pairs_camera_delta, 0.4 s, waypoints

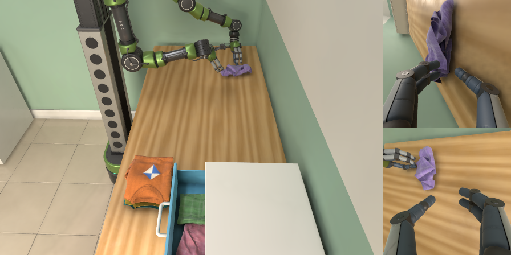R 151 -346 1623, 50 41 76, 21 80 -57, 45, tips 0 -32 145, 12 30 146, -12 30 146. L 294 -411 1854, 13 96 -24, -7 26 96, 28, tips 0 23 145, 12 -22 147, -12 -22 147. Base. Camera 1765, -1 -74 -67

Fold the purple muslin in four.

R: position x=+0 y=+0 z=+0 rotation rx=+0.0 ry=+0.0 rz=+0.2 grip=+1 thumb thumb_x=+0 thumb_y=+0 thumb_z=+0 index index_x=+0 index_y=+0 index_z=+0 middle middle_x=+0 middle_y=+0 middle_z=+0 | L: position x=+3 y=+15 z=-14 rotation rx=+0.1 ry=-0.1 rz=-0.1 thumb thumb_x=+0 thumb_y=+0 thumb_z=+0 index index_x=+0 index_y=+0 index_z=-1 middle middle_x=+0 middle_y=+0 middle_z=+0 | base forward=+0 left=+0 turn_left=+0.0
